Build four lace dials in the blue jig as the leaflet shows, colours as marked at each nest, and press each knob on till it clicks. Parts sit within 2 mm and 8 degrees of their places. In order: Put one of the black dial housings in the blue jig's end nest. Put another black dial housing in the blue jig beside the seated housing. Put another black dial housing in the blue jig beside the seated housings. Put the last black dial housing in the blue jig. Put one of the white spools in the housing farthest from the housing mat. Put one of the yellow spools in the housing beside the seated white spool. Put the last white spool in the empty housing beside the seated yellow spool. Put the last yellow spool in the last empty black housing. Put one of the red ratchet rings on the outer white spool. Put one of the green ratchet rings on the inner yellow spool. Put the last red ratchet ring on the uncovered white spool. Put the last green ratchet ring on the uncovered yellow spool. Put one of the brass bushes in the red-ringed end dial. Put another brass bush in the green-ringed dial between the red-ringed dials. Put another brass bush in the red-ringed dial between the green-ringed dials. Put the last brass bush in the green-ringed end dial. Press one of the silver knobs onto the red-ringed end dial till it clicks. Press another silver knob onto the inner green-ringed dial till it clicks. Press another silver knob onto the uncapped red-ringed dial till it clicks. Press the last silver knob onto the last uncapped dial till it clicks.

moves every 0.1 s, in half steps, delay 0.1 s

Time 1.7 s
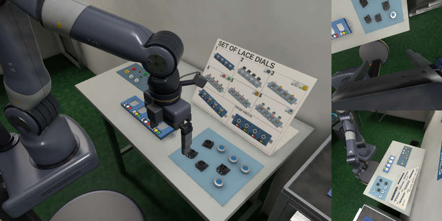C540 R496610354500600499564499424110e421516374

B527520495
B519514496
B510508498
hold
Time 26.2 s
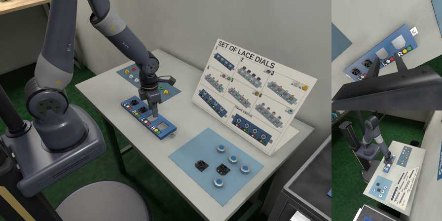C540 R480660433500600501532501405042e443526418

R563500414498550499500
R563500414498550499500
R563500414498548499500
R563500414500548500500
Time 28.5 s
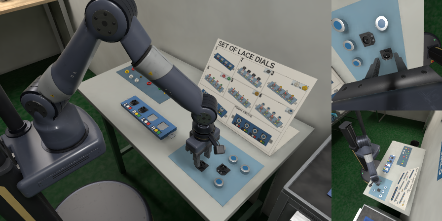C540 R521667377501600500425501434042e467542386

hold
R498510499
R498522499
R498526499
R499524502
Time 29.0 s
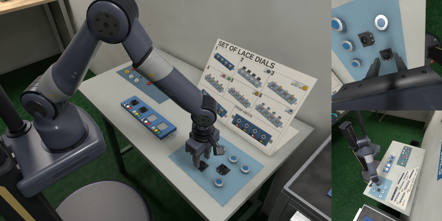C540 R521670377501600500425501434042e469544386

R499518502
R500510500
hold
hold
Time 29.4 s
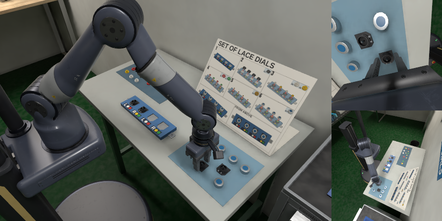C540 R521673377501600500425501434042e471546386

R498498499500500500486
hold
hold
R498500501
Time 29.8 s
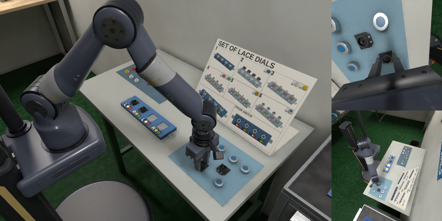C540 R521673377501600500425501434032e471546386

hold
hold
R498482499
R497464503500498500500
R490450514500488500500
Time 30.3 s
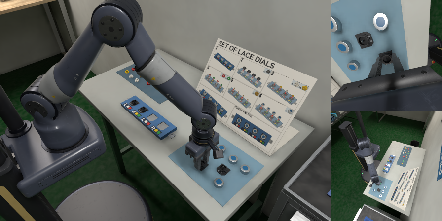C540 R520670377501600500425501433031e469544386

R477446529500476500500
R461458551500462500500
R450474569500450500500
R443486580500444500500
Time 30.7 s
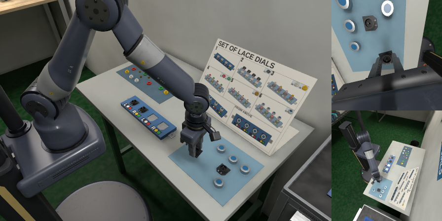C540 R515662385501600500441500419031e463537390

R440494581499444502500
R440498581499444502500
R441500579502444501500
R440500581502444501500
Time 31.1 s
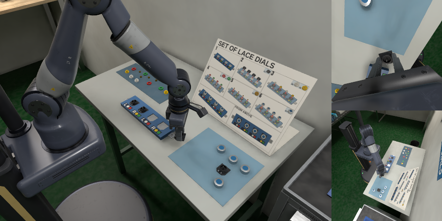C540 R502660403501600499481499402031e456531400

R441500579502444501500
R440500581502444501500
R440500581502444501500
R442502582502444501500
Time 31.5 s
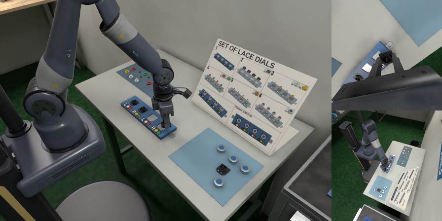C540 R489661421501600500523500403031e450528409

R443504578502446501500
R450512567500452500500
R461518551500460500500
R477520531502472501500
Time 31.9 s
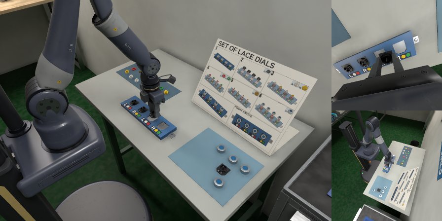C540 R478662437501600500558499419031e445527419

R488516513502486501500
R497510503
hold
hold
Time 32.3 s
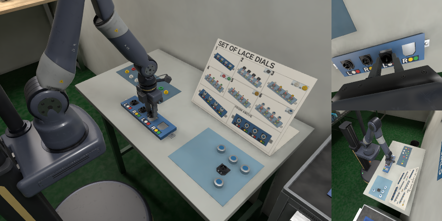C540 R476665440501600501566500425031e446529423

R498498499
R498500499
R498508499
R499514498
R501516498
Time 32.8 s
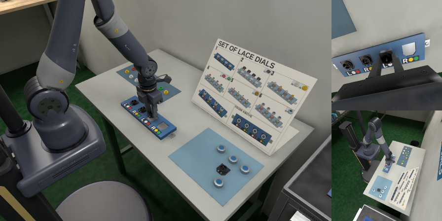C540 R476666440501600501566500425031e447529423

R501514498
R500510500
R500506500
R498506499
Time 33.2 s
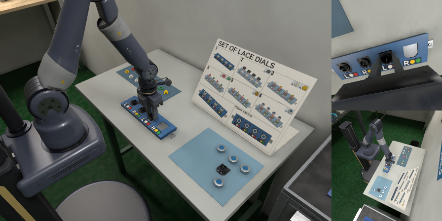C540 R476669440501600501566500425031e449531425

R498508499
hold
hold
hold
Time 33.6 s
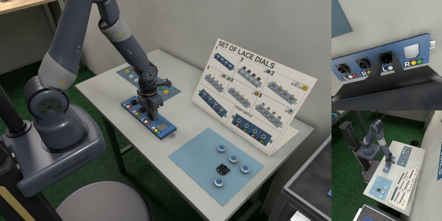C540 R476671440501600501566500425031e450532425

hold
R501500498
hold
R499500498
hold
hold
R499500498500500500511
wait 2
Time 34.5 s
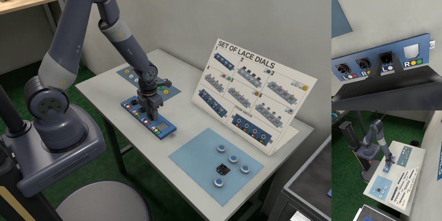C540 R476671440501600501566500425038e450532425

hold
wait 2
R501482498
R504464495
R516456480
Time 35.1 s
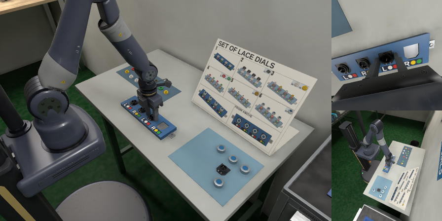C540 R476670440501600501566500425042e449531424

R533460463
R553472444
R565484429
R571492424
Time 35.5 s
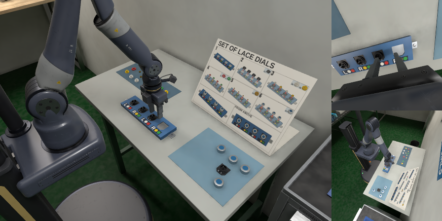C540 R483661432501600501566500425042e447527417

R571496424
R568500425
R569500424
R571500424500502500500
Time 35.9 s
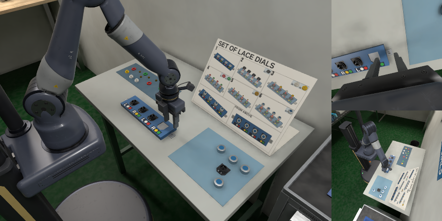C540 R500661414500600501566500425042e455531405

R571500424
R571500424
R568498425
R571498424
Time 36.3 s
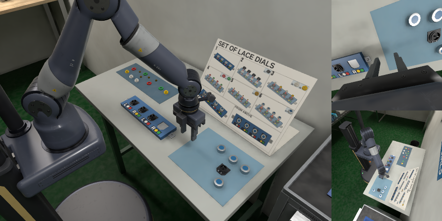C540 R515661397500600501565501424042e463537396

R568500425
R568504425
R568508427499502498500
R559516437
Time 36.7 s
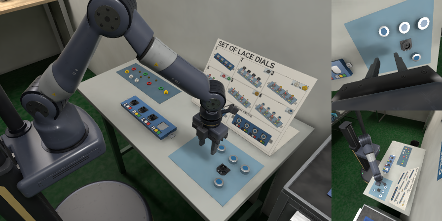C540 R528661383500600501565501424042e468543389

R542522453
R524524473
R509520490
R501510496
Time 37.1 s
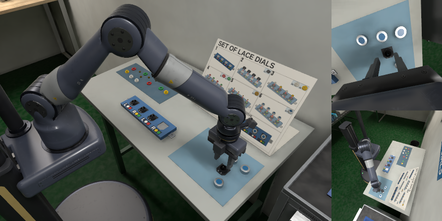C540 R538666372500600501564500424042e475552384

hold
hold
R498500501
hold
hold
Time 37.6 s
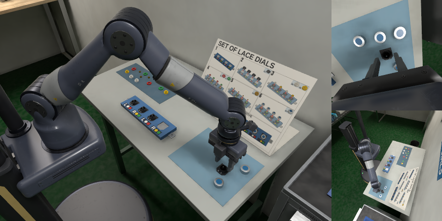C540 R538667372501600500564500424042e475553384

hold
R498498501
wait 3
R499508502
R499520502
R499526502
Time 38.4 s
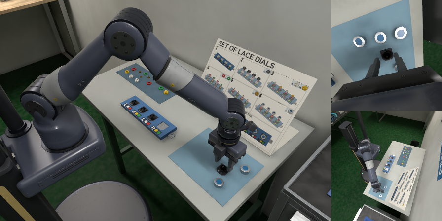C540 R538669372501600500564500424042e476553384

R500522500
R498516499
R498510499
hold
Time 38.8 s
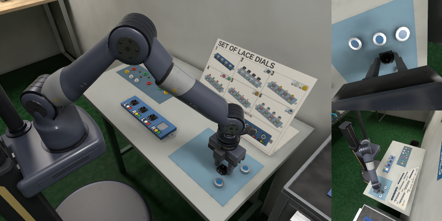C540 R539673372501600500564500424042e478556383

hold
R498498499500500500485
hold
hold
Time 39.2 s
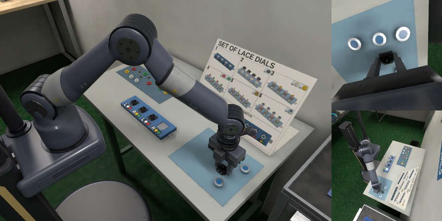C540 R539674372501600501564500424032e478556383

hold
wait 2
R498480501
R495460503
R483446516
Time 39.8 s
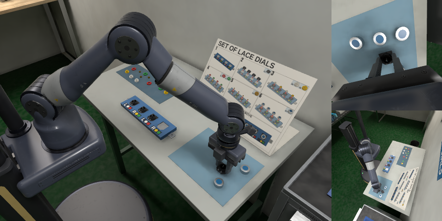C540 R538671372501600500564500423031e477555383

R468444533
R447458556
R430476572
R422490578
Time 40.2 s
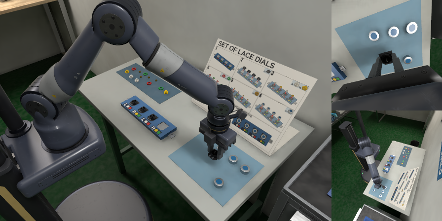C540 R528661383501600500564500424031e468542390

R420494580
R422498580
R422500580
R420500580
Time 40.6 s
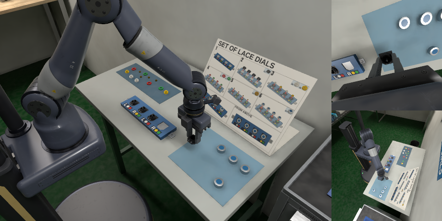C540 R513660399501600500564499424031e461536397

R422500578
R422500580
R422504578
R434510567
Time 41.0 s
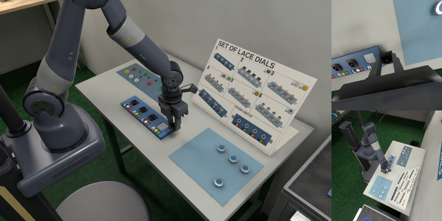C540 R496661416501600500565499424031e453530406

R448516552
R469520531
R486520515
R495512505
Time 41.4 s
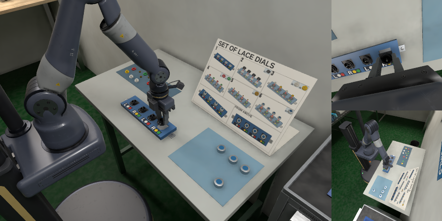C540 R487665426501600501565500424031e451530414

hold
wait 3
R501498498
R503498497
hold
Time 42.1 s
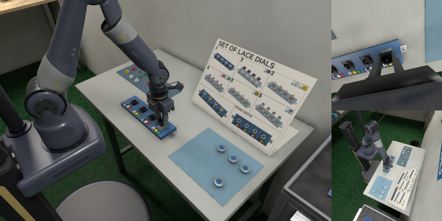C540 R487665426501600501565500424031e452530414

hold
hold
R498508499500498500500
R498516499
R498520499
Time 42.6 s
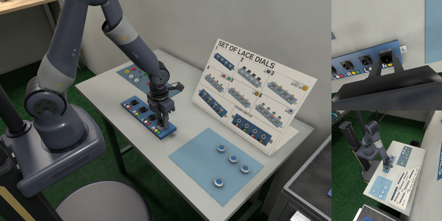C540 R487666426501600501565500424031e452530414

R498516499
R500512500
R500508500
R500506500
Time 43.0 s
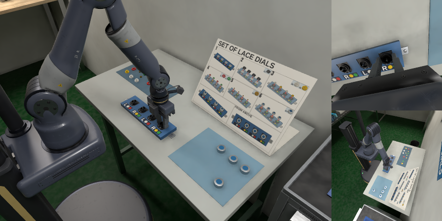C540 R487670426501600501565500424031e455533415

R498506499
hold
hold
hold
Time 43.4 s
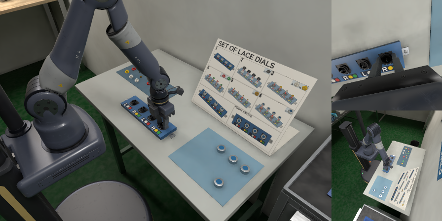C540 R487671426501600501565500424031e456533416

R501500498500500500511
hold
hold
hold
R498500499
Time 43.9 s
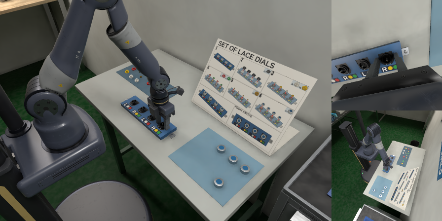C540 R487671426501600501565500424042e456534416

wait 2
R498482499
R496462505
R489454526
R480460550499500502482
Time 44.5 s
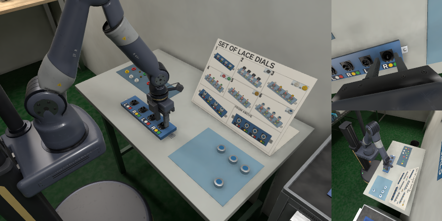C540 R486666427501600501565500424042e453531415

R469472574
R462486591500500500500
R460494601
R459498603
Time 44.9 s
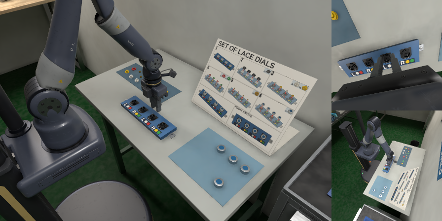C540 R479661447501600500565500424024e443528425

R459500603
R460500599
R460500601
R459498603
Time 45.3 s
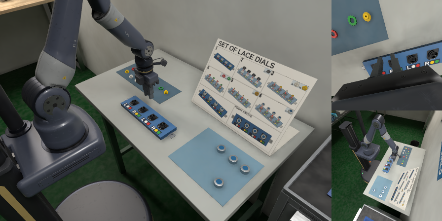C540 R471661467501600500565500424024e439530433

R460500599
R460500599
R460500599
R460498599
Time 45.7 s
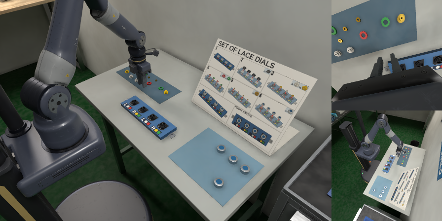C540 R462661492501600500565500424024e433535448

R460502599
R462506593
R468516580
R475524560
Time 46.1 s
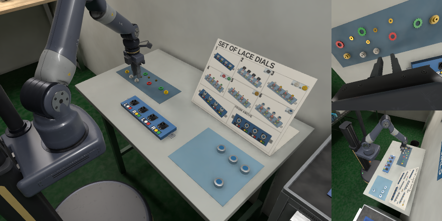C540 R454663513501600500565500424024e429543459

R486526536
R494520513502502501500
R499510502
hold
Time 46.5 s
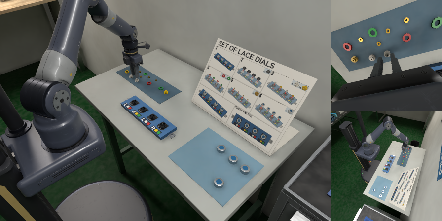C540 R452667518500600501564500424024e428547463

hold
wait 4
R499496496
hold
hold
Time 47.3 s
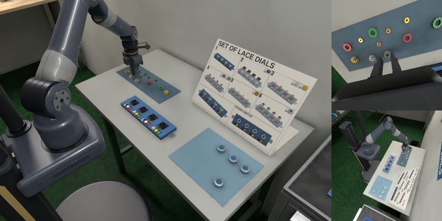C540 R452667518500600501564501424024e428547463

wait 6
R501508498
R503516497
R503520497
R501518498
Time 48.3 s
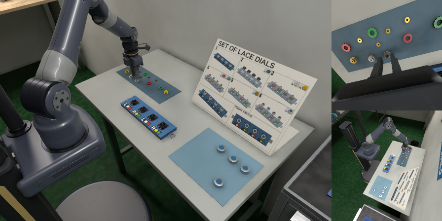C540 R452669518500600501565501424024e429548464

R501512498
R501506498
hold
R499500498
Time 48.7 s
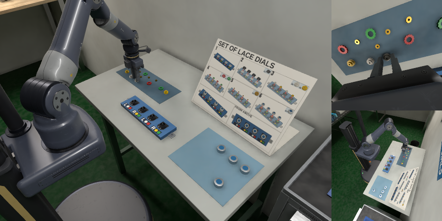C540 R452672518500600501565501424024e430550465

R499500498500500500485
hold
hold
hold
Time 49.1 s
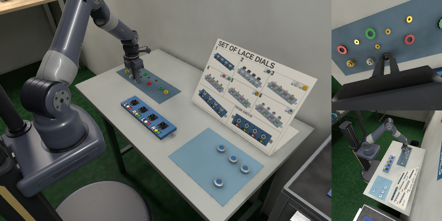C540 R452672518500600501565500424012e430550465

hold
hold
R501478496
R500460494
R501450475
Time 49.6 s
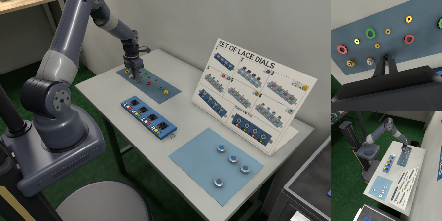C540 R452670518500600501564500424012e429548463

R501452451
R505464422
R505478400
R505490391
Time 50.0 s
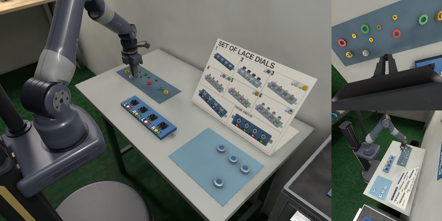C540 R453661505501600501565501424012e428537452

R505496391
R505500391
R504502393
R503504407
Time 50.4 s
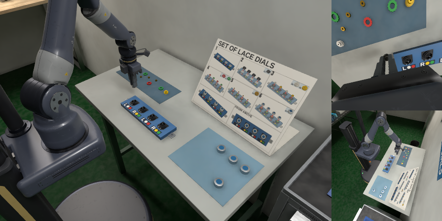C540 R453660485500600501565501424012e429531444

R502506424
R502510449
R501512473
R501508488
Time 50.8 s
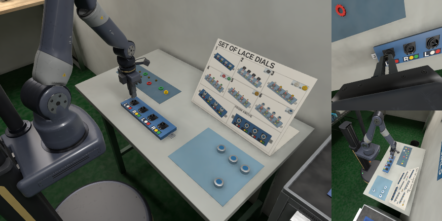C540 R454662468500600501565501424012e431528437

hold
hold
hold
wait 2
R500500500
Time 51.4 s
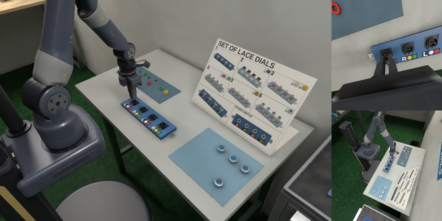C540 R454663467500600501565500424012e431528437

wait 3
R498502499
R500504500
R501506498
R501506498
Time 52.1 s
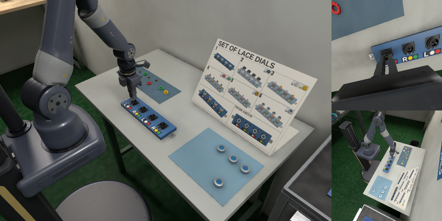C540 R454664467500600501565500424012e432528438

R499506498
R500506500
R501506498
R501508498
